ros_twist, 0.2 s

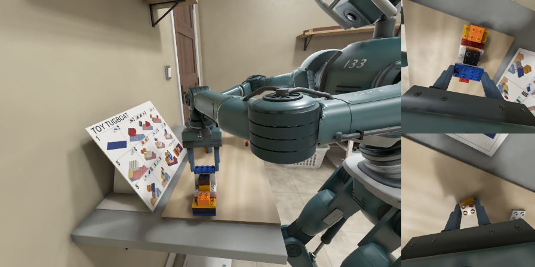R 495 -298 28, 1 0 -100, 48 -88 1, 31. L 486 32 110, 0 0 -100, 100 -3 0, 63. Base. Camera 437 571 401, 9 -94 -32, -99 -7 -7

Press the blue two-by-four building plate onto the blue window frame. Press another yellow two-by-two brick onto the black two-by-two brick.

right_twist: {linear: {x: 0.000, y: 0.000, z: 0.000}, angular: {x: 0.00, y: 0.00, z: 0.00}}
right_gripper: {position: 0.020}
left_twist: {linear: {x: -0.008, y: 0.003, z: -0.045}, angular: {x: 0.02, y: 0.01, z: 0.00}}
left_gripper: {position: 0.052}
cmd_vel: {linear: {x: 0.000, y: 0.000}, angular: {z: 0.00}}
